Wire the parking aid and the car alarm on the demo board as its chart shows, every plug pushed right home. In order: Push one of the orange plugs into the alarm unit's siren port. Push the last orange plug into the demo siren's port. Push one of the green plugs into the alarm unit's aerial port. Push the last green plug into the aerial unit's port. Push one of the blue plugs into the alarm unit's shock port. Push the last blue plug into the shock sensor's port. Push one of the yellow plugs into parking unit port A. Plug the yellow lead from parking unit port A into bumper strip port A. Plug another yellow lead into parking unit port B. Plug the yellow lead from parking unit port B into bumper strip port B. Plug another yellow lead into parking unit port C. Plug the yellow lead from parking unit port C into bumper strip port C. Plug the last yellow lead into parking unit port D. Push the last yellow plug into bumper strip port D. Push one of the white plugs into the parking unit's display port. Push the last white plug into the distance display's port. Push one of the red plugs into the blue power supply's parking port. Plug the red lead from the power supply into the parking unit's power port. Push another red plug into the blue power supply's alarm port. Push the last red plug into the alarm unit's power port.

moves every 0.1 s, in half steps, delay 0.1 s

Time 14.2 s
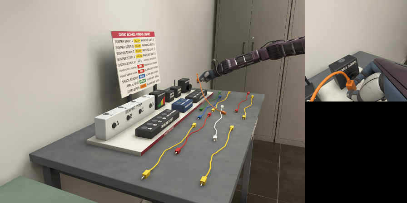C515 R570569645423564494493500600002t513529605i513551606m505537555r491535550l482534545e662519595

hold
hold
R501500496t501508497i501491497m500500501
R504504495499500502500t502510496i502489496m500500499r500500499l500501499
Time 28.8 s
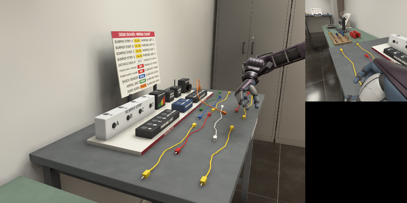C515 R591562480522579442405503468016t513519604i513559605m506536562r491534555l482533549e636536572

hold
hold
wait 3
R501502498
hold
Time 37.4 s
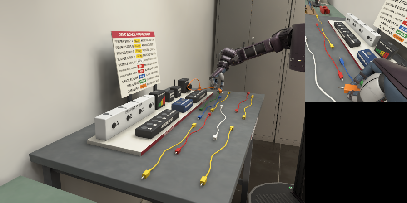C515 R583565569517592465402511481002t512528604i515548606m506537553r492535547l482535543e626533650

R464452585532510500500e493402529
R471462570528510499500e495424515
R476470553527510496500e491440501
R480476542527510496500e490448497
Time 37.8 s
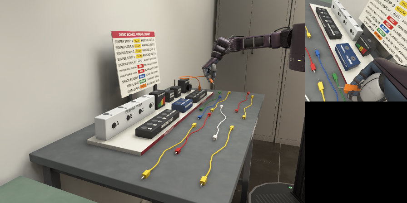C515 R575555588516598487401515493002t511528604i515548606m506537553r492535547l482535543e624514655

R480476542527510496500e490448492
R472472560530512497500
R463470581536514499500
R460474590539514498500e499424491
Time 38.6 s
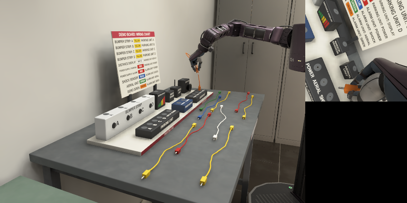C515 R561546618521594526403517517002t511528604i515548606m506537553r492535547l482535543e621490652

R456498595538512500500e487466464
R458498596538512500500e480486464
R462500597538514500500e480508470
R469502601540514498500
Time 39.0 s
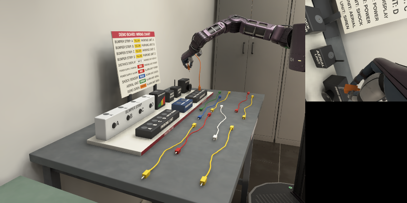C515 R552545639525584547405512529002t511528604i515548606m506537553r492535547l482535543e619483645

R478506600539514498500
R485522584537512497500
R494544563532510498500
R496554537523506499500
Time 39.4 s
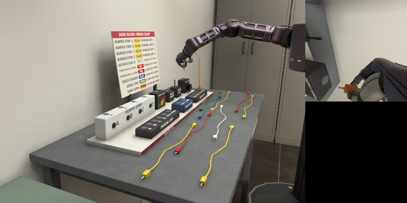C515 R547547661533567566409503542002t511528604i515548606m506537553r492535547l482535543e615489641

R500552519
R501532504504500501500
hold
R503502497
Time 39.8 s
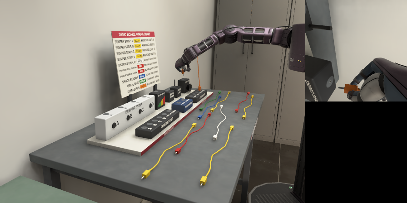C515 R546556666535562570410500545002t511528604i515548606m506537553r492535547l482535543e612498638

Rt504514496r500501500
hold
hold
hold
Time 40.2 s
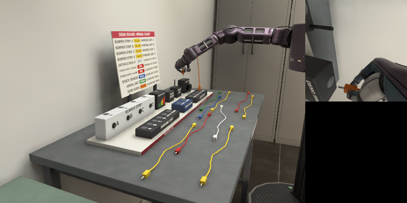C515 R546556666535562570410500544002t512528605i515548606m506537553r492536547l482535543e612498638

hold
hold
R503498499501500503500
R503500499502500507500
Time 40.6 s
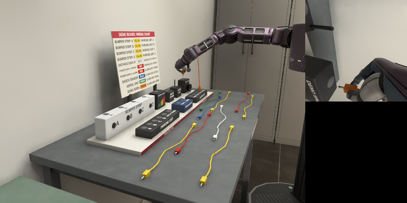C515 R546556666535562570410500544002t513528605i515548606m506537553r492536547l482535543e612498638

R503502499503500509500
R503504499503500509500
R503504497503500509500
R503502497503500509500
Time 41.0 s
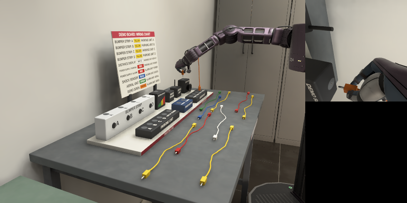C515 R546557666531563572411493544002t513528605i515548606m506537553r492536547l482535543e613498638

R503502497502500507500
R503502499502500507500
R503506497
R503508497501500503500t501515495
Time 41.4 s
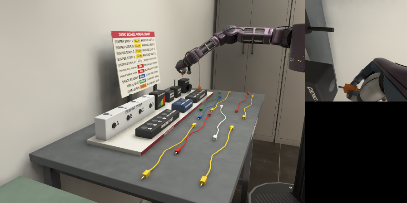C515 R546558666528563573411488544002t513528605i515548606m506537553r492536547l482535543e613499639

R503510499
R503510499
R503508499
R501506496
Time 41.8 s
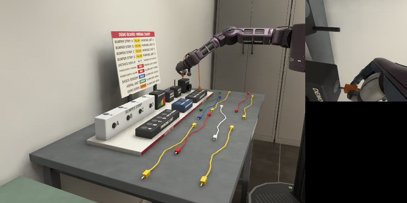C515 R547560666527563573411487544002t511528605i515548606m506537553r492536547l482535543e613500639

R501506496
R503506499
hold
hold
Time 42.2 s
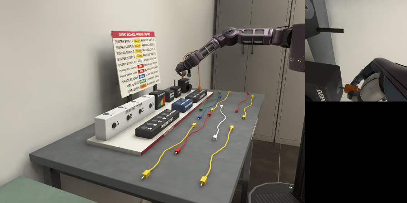C515 R546562665527563573411487544002t511529605i515548606m506537553r492536547l482535543e612501638

R503500499
hold
hold
Rt504514495
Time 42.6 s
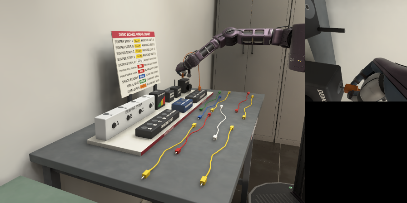C515 R546562666527563573411487544002t511528605i515548606m506537553r492536547l482535543e612501638

hold
hold
hold
hold
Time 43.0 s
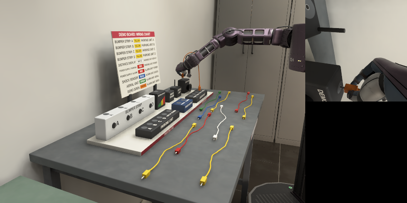C515 R547562666527563573411487544002t512529604i515549606m506537553r492536547l482535543e612501638

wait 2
R503500499
hold
R503502499
R503504499
hold
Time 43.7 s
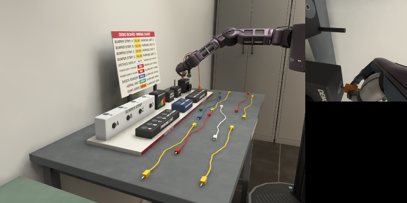C515 R547562666527563573411487544002t512529604i515549606m506537553r492536547l482535543e612502638

hold
hold
R503502497t504522491i503477489m500500501
R506504496t505532484i505467481
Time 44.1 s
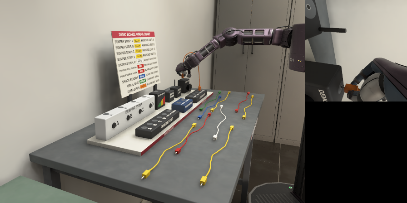C515 R547562666527563573411487544002t512529604i515549606m506537553r492536547l482535543e612502638

R508506496t506533483i507466479
R509506499t506533483i507466479m500500499
R509508499
R507510498
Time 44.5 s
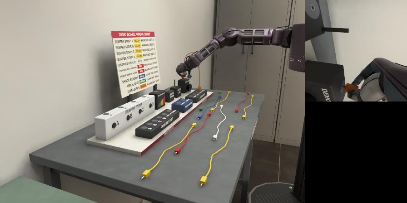C515 R547563665527563573411487544001t512530604i513549606m506537553r492536547l482535543e612502638

R507514498
R507518498
R504520499
R504522499t507529485
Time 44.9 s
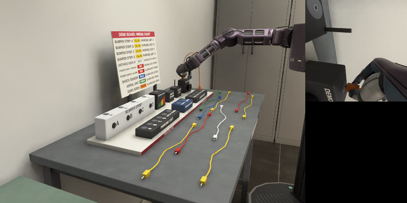C515 R547564665527563573411486544000t510532604i513550606m506537553r492536547l482535543e612503638

R506520500
R506516500
hold
hold
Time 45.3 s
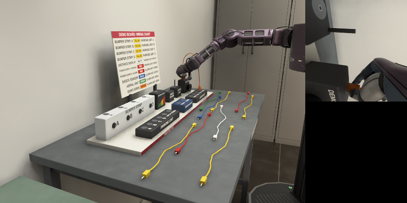C515 R547566665526563573411486544000t509533603i513551607m506537553r492536547l482535543e612504638

hold
hold
hold
hold
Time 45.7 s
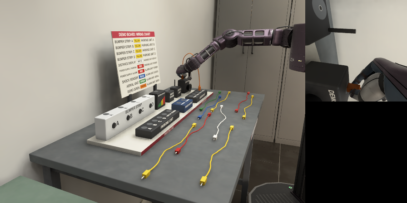C515 R547566665526563573411486544000t509533603i513551607m506537553r492536547l482535543e612504638

hold
R502506501500500500500t506520491i505472487
R499498504t502506498i502491498
R496496505t500499500i500502500
R496498505t499498500i499504500
R497500503t500497499i499507499m500500501
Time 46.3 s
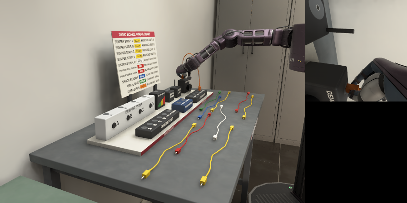C515 R547565665526563573411486544002t510529604i514551607m506537553r492536547l482535543e612504638

R498496499t501490500i499510499m500498503r500500503l500499503
R496482486t503490500i500506499m500499506r500498505
R493464468t503492500r500499503l501499505
R497444453497496501500t502499500i500499500m500500505r500498503l501499503e497456491
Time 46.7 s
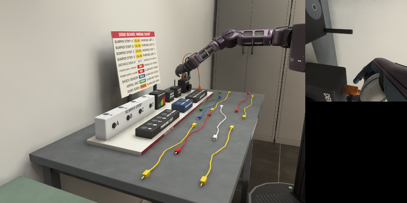C515 R546565666527563573411486544013t510522604i512559606m506536555r492536549l482534545e612504637

R502434444494494500500m500501504r500498503l501499502
R512450449488490498500r500499503l500500501
R517472459482486496500l500500502
R521486467480482496500
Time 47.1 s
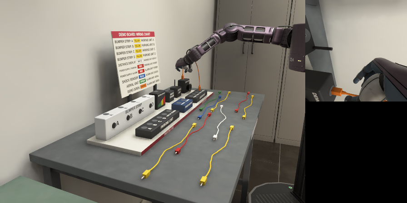C515 R545554656524565572410487542017t512519604i513560606m506536561r492533554l482533549e612494637

R522488465480482496500r500500501
R530488453482480496500
R538488441485478499500
R543488434484476499500e523472526
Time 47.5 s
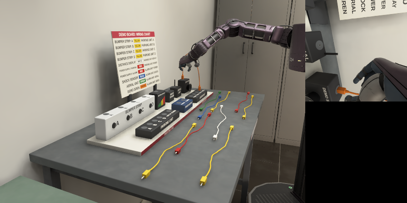C515 R550551647516575565404495529016t512519604i513559606m506537562r492533555l482533550e617488644

R545490435481476500500e525474527
R546492435477474499500
R550494438476472496500
R552496443474470496500
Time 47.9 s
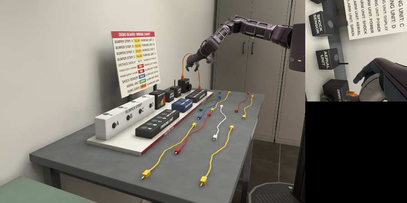C515 R558550633505583556401498512016t512519604i513559606m506537562r492533555l482533550e622483650

R559498450474470496500
R565502456474470496500
R572508467474470496500
R575514482474474496500e561538564
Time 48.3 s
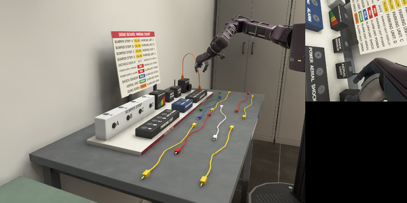C515 R570549623496591541401501490016t512519604i513559606m506537562r492533555l482533550e630484660

R582520495478478495500e572552570
R590526515493496496500e562550554
R591526530506512494500
R572520536508516488500
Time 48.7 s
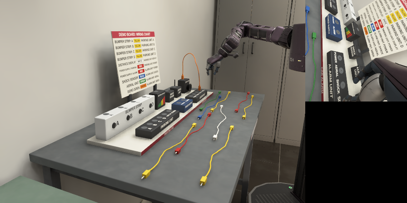C515 R584553621494596528403500476016t512519604i513559606m506537562r492533555l482533550e643492672

R553514538506514481500
R542510539505514478500
R541508543502514480500
R547508562492506485500
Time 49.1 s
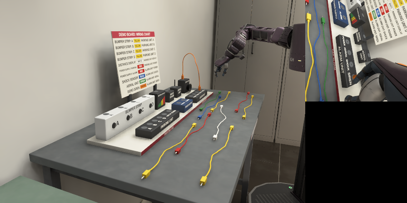C515 R598556628505595532402510486016t512519604i513559606m506537562r492533555l482533550e650496677

R558508580482500492500
R564508593482504498500
R564506594494512500500e643550513
R560508593507520498500e612520499
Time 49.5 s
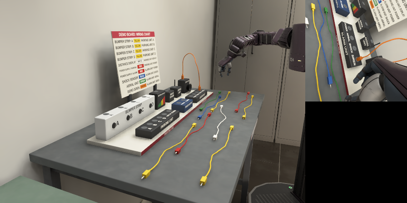C515 R610558645515596523402517489016t512519604i513559606m506537562r492533555l482533550e676507684

R557508590516526495500e585490496
R545504574519524494500e556486495
R536504558518520495500e535484495
R527504545518516497500e526478498
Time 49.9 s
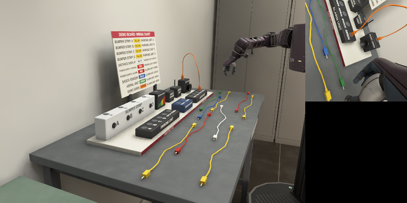C515 R621560662520595526402519503016t512519604i513559606m506537562r492533555l482533550e695508683

R528506543516516497500e526478498
R528504543517514499500e522480497
R528502543517514499500e523478493
R528502543519514500500e516472495
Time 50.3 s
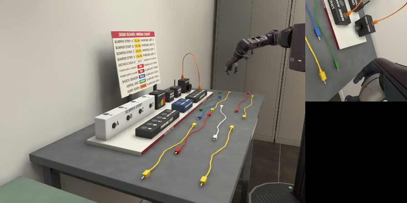C515 R628560672525591534404520517016t512519604i513559606m506537562r492533555l482533550e700504682

R527504545519514500500e518474495
R533504549524516504500e515464494
R534506551526516504500e516466495
R523502533518508504500e508478494
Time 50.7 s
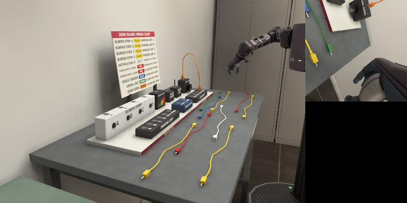C515 R635561684529585544406515531016t512519604i513559606m506537562r492533555l482533550e704498681

Re503492497
R498498499502500501500
R497500497
hold
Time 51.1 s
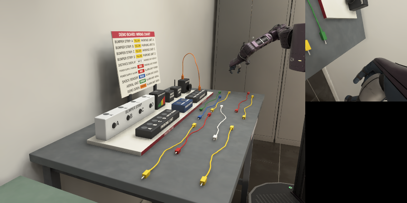C515 R638561688529582550407511536016t512519604i513559606m506537562r492533555l482533550e705495681

B502504500
B508514500
B516527500
B523538500
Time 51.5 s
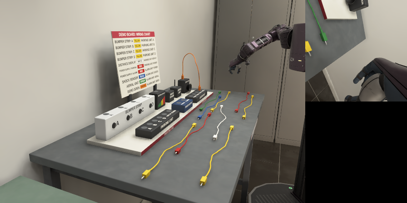C515 R638562687529582550407511536016t512519604i513559606m506537562r492533555l482533550e704495678

B525542500
B523540500
B518531500
B510518500
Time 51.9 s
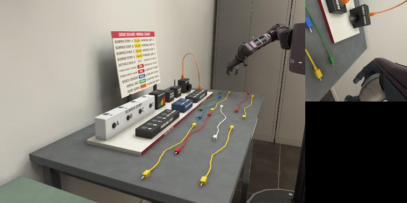C515 R629561669529581550407511536016t512519604i513559606m506537562r492533555l482533550e695495660

hold
hold
hold
hold
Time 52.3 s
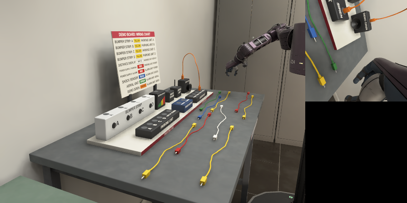C515 R626562663529582550407511536016t512519604i513559606m506537562r492533555l482533550e693495655

hold
hold
hold
hold
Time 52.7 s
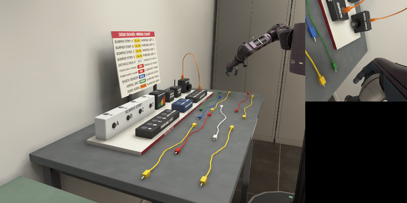C515 R626561663529582550407511536016t512519604i513559606m506537562r492533555l482533550e693495656

R475512511511500506500
R448526523518500510500
R429542531517500506500
R427554535512502502500
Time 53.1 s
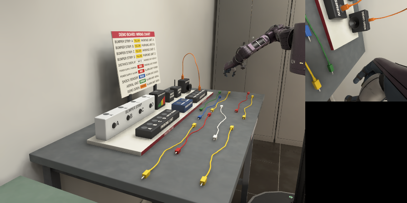C515 R621564666526579555407505536016t512519604i513559606m506537562r492533555l482533550e688497657

R447564527
R472570514
R492562506
R499548502
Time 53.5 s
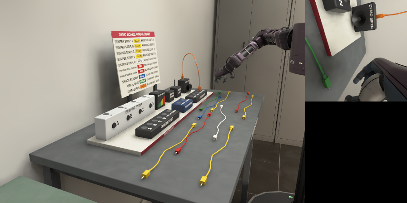C515 R610577672526577559407503538016t512519604i513559606m506537562r492533555l482533550e672503659

R500526500
hold
R501500498
hold
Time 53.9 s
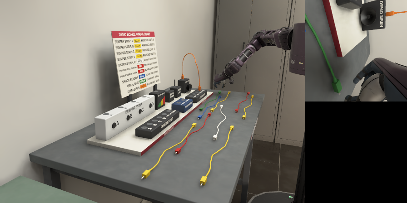C515 R610583673526577559407503537016t512519604i513559606m506537562r492533555l482533550e668505659

hold
R502518492502510501500
R504536487502516501500
R504540489501512498500
R502532494
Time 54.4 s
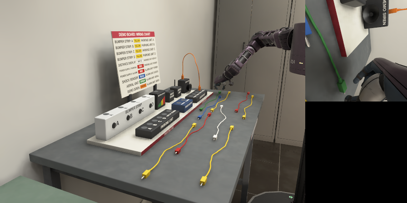C515 R611587671529576558410502543016t512519604i513559606m506537562r492533555l482533550e664507659

R501516498
hold
hold
hold
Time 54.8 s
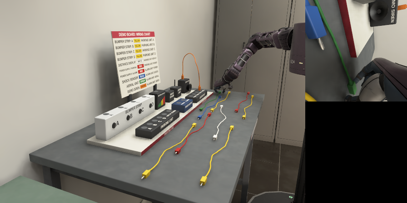C515 R611591671531576557411503545016t512519604i513559606m506537562r492533555l482533550e661509658

hold
hold
hold
R499498497
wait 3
R497500501t500504501i500494500
R496500501
R496500501t500504500i500494500
Rt500506500i501494500
